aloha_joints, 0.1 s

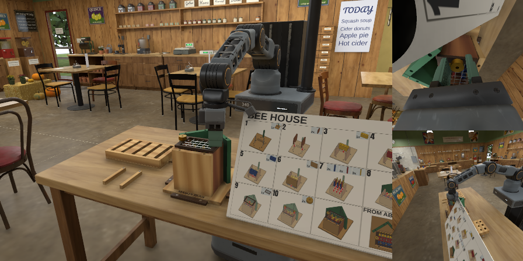R joints -6 67 45 0 68 -109, 683 69 174, 0 0 -100, 91 42 0, 33. Torso joints 578. Base. Camera 1347 435 468, -79 -52 -33, -54 84 -3
[-0.112, 1.162, 0.792, -0.004, 1.189, -1.896, 0.35, 0.578, 0.000, 0.000, 0.000]

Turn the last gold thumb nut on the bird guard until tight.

[-0.112, 1.160, 0.795, -0.004, 1.186, -2.328, 0.17, 0.578, 0.000, 0.000, 0.000]
